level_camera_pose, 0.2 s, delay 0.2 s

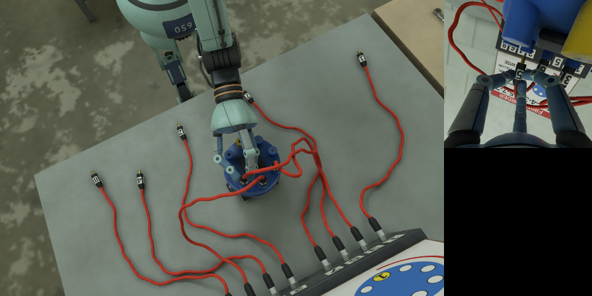R -22 601 154, 14 30 -94, 98 -18 9, 14, tips 0 -13 147, 12 10 148, -8 14 147. Base. Camera 784, -10 94 33, 99 11 0
R495650289514530406598482509014t500500500i500500500m500500500 B500500500

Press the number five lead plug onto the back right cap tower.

R495653288514529405598481509000t500526483i493483493m505480493
